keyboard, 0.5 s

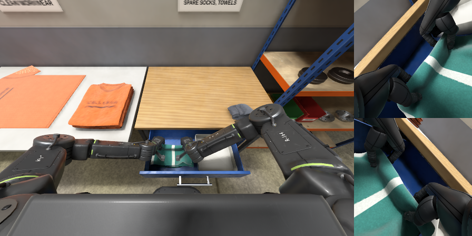R 42 685 264, 0 100 0, -27 0 96, 6, tips 14 24 105, 21 43 106, 4 41 106, -9 36 47, -18 35 43. L -93 685 266, 0 100 0, -35 0 -94, 5, tips 14 -26 105, 21 -44 106, 1 -42 105, -8 -36 47, -18 -35 43. Base. Head 0 55. Camera 1403, 0 82 57, 100 0 0

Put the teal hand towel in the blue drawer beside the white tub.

R> z25 thumb -3 -35 10 index 4 31 6 middle 2 32 6 ring 0 -1 6 little 0 -2 4 L> z27 thumb -4 36 10 index 3 -30 6 middle 1 -31 6 ring 0 2 8 little 0 1 5
